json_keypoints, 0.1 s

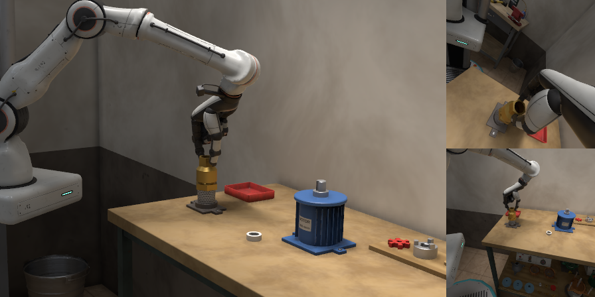R 514 314 150, 1 -1 -100, -86 52 -1, 21, tips 21 35 176, 21 92 178, 10 64 89, -15 61 79, -31 59 72. Base. Camera 1475 -1475 585, -44 87 -20, 89 46 2
{"arm": {"points": [513.2, 314.5, 269.6, 532.0, 303.1, 149.8, 496.5, 324.6, 149.4], "thumb": [20.6, 35.3, 176.2], "index": [21.3, 91.9, 177.9], "middle": [9.5, 64.4, 89.2], "ring": [-14.7, 61.2, 79.4], "little": [-31.5, 59.4, 72.0]}, "base": [0.0, 0.0, 0.000]}

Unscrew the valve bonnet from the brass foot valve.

{"arm": {"points": [513.7, 315.1, 271.6, 526.0, 307.3, 151.7, 503.2, 321.4, 151.4], "thumb": [20.6, 43.8, 174.2], "index": [22.8, 82.9, 175.4], "middle": [9.5, 64.5, 89.3], "ring": [-15.0, 61.6, 78.9], "little": [-30.8, 59.3, 72.0]}, "base": [0.2, 0.1, 0.000]}
